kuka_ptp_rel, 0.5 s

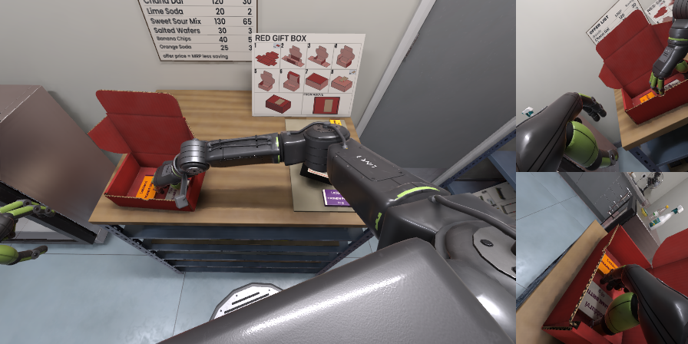R joints 66 12 -89 84 51 -47 10, 492 104 873, 17 -5 -98, 39 92 2, 74, tips 17 5 127, 22 95 126, 3 92 126, -12 101 122, -27 97 106. L joints -51 61 43 136 55 -34 16, 382 345 1016, 41 -11 -91, -88 23 -42, 57, tips 15 -11 125, 23 -83 126, 6 -83 125, -10 -40 66, -21 -39 59. Torso joints 474. Base. Head -20 54. Camera 91 -22 1433, 55 -20 -81, -34 -94 0

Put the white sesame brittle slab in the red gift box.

R: PTP_REL {A1 -0.03, A2 0.01, A3 -0.01, A4 -0.04, A5 -0.02, A6 0.05, A7 -0.03}
R: GRIP(96.0)
R: SET_thumb({thumb_x -1.6, thumb_y -8.6, thumb_z -2.8})
R: SET_index({index_x -0.5, index_y 3.5, index_z -0.8})
R: SET_middle({middle_x 0.5, middle_y 4.4, middle_z 0.1})
R: SET_ring({ring_x 0.0, ring_y 1.4, ring_z 0.5})
R: SET_little({little_x -0.3, little_y 1.6, little_z -0.5})
L: PTP_REL {A1 -0.01, A2 -0.04, A3 0.02, A4 0.06, A5 -0.03, A6 -0.03, A7 0.01}
L: GRIP(56.6)
